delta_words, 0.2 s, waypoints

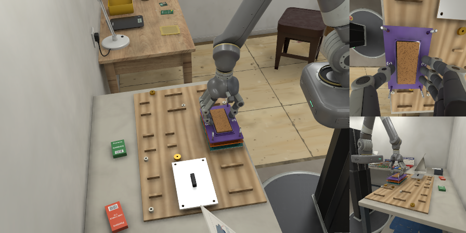R 113 864 1016, -6 100 -1, -99 -6 -13, 64, tips 0 -45 176, 30 43 178, 0 43 178, -30 43 178. Base. Camera 966, -4 65 76, 100 7 0

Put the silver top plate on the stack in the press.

R left 4 up 14 near 9 open 3t500498500i500502500m500502500r500502500 B500500500
